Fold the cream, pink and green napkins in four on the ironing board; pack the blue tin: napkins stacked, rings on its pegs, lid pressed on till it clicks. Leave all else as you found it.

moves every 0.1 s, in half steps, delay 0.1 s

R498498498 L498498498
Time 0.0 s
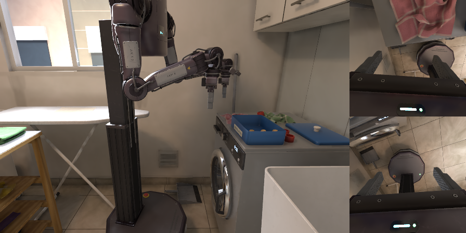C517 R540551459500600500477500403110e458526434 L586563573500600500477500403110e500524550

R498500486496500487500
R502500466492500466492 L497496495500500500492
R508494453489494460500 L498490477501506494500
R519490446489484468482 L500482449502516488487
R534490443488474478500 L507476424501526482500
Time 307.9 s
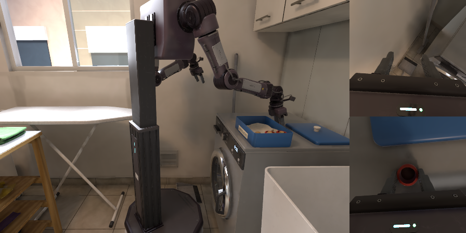C517 R655596507531595500500500400043e558522470 L552544627541585533552508415060e464530556

Re522488475
Re524488480
R498480500e517492481
R498442500
R496412499
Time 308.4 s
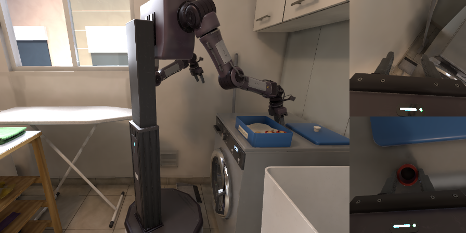C517 R655595506531595500500500400043e562520462 L552544627541585533552508415060e464530556

R494404497
R484418489
R468440474
R448466457
R431484440
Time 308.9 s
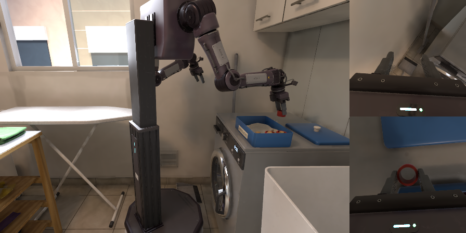C517 R652573504531595500501500400043e556523460 L552544627541585533552508415060e464530556

R420496432
R418502431
R418502431
R420502432
R420502434
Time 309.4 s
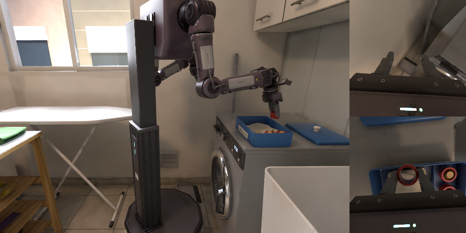C517 R631571486531595500501500400043e532529453 L552544627541585533552508415060e464530556

R418502433
R418500431
R420500432
R425504437e427484514
R436510445e442482506
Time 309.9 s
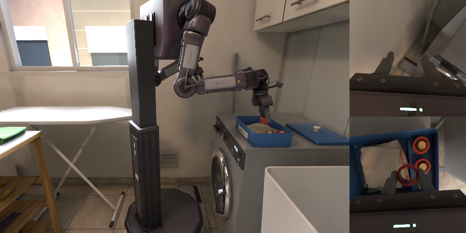C517 R610572467531595500501500400043e506528454 L552544627541585533552508415060e464530556

R454522460e457484489
R477536482
R493542495
R498542498
R498538498
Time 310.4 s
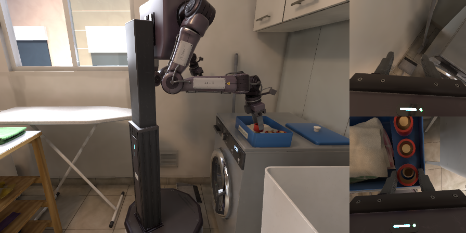C517 R600579458530595500501500400043e496523448 L552544627541585533552508415060e464530556

R498536500
R498530502500498498510
R498516502500498500505
R498502502500500500500
hold
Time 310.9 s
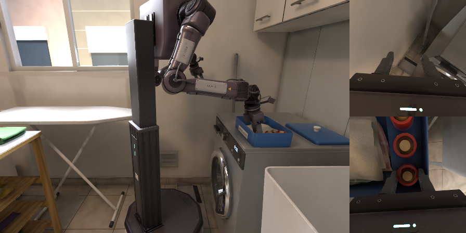C517 R600588458531595500501500400043e497522440 L552544627541585533552508415060e464530556

hold
hold
R498500500
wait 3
R498468500
R498440500
R498432502 L492500499
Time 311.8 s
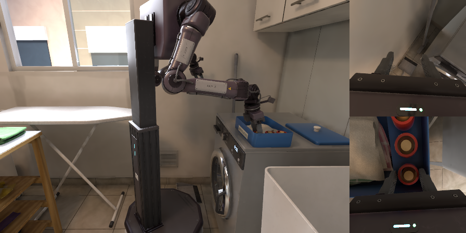C517 R600585458531595500501500400048e497522441 L552544627541585533552508415060e464530556

R500438502 L480502499498496500500
R498452500498498500500 L454506496494478501500
R498466498496496499500 L426510492489458502500
R496474497494496497500 L406512490488448502500
R496476497494496497500 L398512489486446502497
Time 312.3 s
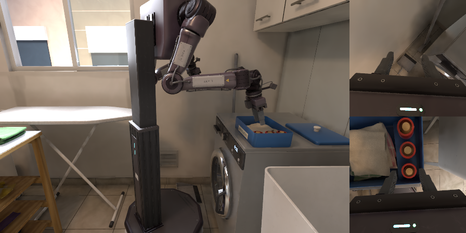C517 R600571459531595500503499400048e497525457 L543546626535587536565505424060e455529557

R498480498496496499500 L397512487486446502500
R500480500496496499500 L399514487485446504500
R502480500494496497500 L400516489485446504500
R500480500494496497500 L399516487485446504500
R498480500496496497500 L397514485485446504500
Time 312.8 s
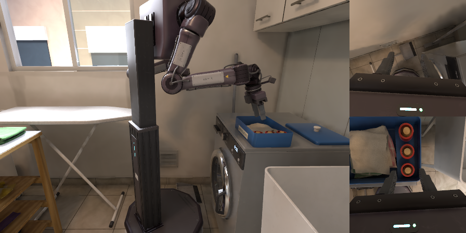C517 R600565458533594496506494400048e497525456 L516550623515592536594498467057e435523555

R498478498496496497500 L397512483485448504500
R498478498494496499500 L399514483485446504500
R498482500496496499500 L407514484485450504500
R500488500 L443508490491470503500
L480502497498490502500
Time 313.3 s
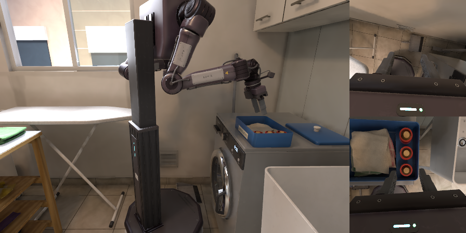C517 R600560458535593493510489401048e497525457 L489554618497597525599499516057e428517543

R500500500498500500500
R498500500
hold
hold
hold
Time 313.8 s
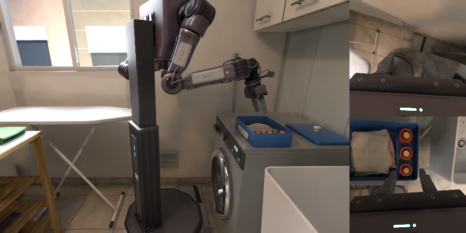C517 R600559458535593493510488401048e497525455 L486554618495597524598500521057e427516542

L496498499
L496498497
hold
hold
hold
L498500500 B500500499
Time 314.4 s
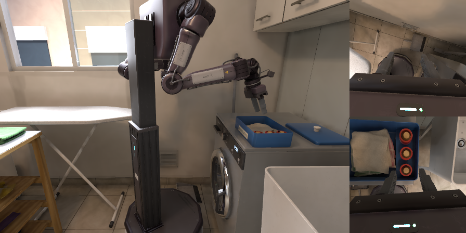C517 R600559458535593493510488401048e497525455 L486554617495597524598500521057e427516542

B500500495
B500501488
B501501481
B501502475
B501502470
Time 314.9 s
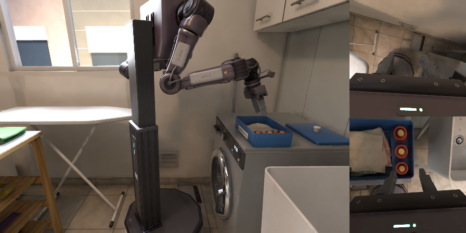C517 R598559454535593491506488401048e495525455 L491554618496597524599500517057e429516544

B502502464
B502502458
B502503453
B502503448
B503503443
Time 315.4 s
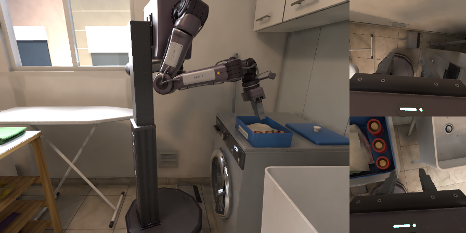C517 R589559438533593486491488401048e488525455 L509554616499597524600500501057e435516552

B503504438
B503504434
B503504430
B504504427
B504504424
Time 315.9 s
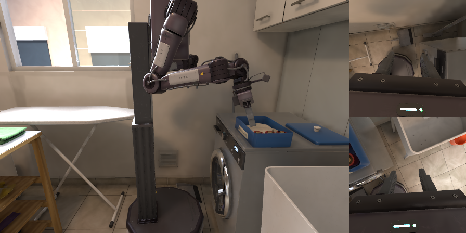C517 R571559415529593478466488407048e478525457 L537554608505597524597500476057e450516564

B504504422
B503505420
B503505418
B504505417
B504504416
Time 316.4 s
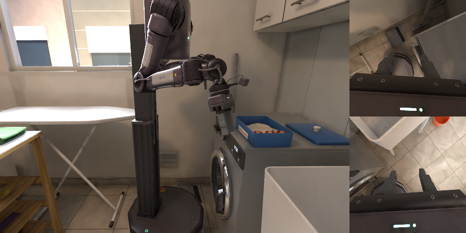C517 R541559395521593471440488421048e465525463 L568554589512597521585500448057e471516574

B504504415
B504505416
B504505417
B504505418
B504505419
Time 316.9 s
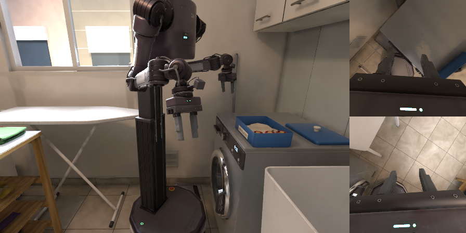C517 R505559385510593465418488444048e455525473 L592554560518597516564500424057e495516577

B504504422
B503504425
B503504427
B503504430
B503504435
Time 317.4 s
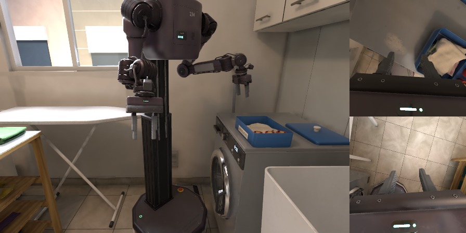C517 R471559386500593464405489471048e449525485 L605554528522597510540500408057e517516572

B503504439
B503503443
B503503448
B502503453
B502502458
